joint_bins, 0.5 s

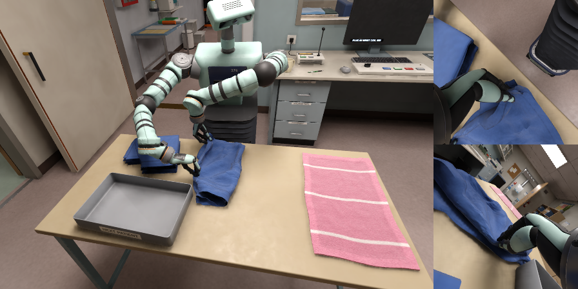R joints 76 41 -51 58 144 -77 -52, 632 -85 33, 1 34 -94, 2 94 34, 0, tips 10 34 104, 18 38 104, 4 42 105. L joints 117 16 -96 85 130 -87 22, 422 -64 39, 3 67 -75, 3 74 67, 0, tips 13 -35 106, 18 -46 107, 4 -45 105. Torso joints 157. Base. Camera 1258 103 653, -79 -13 -60, -12 99 -5

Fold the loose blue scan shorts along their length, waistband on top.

120 128 134 129 131 130 120 0 128 128 128 128 128 128 128 128 128 132 105 118 102 145 106 131 0 128 128 128 128 128 128 128 128 128 128 128 128 128
